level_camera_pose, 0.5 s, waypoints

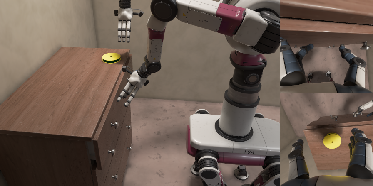R -81 455 1290, 0 100 1, -15 1 -99, 126, tips 0 -76 145, 23 74 147, 0 74 147, -23 74 147. L -81 676 1061, -56 79 23, 22 -13 97, 71, tips 0 45 145, 23 -103 129, 0 -44 147, -23 -102 129. Camera 755, -1 55 84, 100 2 0
R480614573500600501485501401126t500500500i500500500m500500500r500500500 L480669515444579523522487597071t500500500i500500500m500500500r500500500

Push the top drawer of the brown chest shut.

Rr500499500 L475669516444579525526488596072i500502500
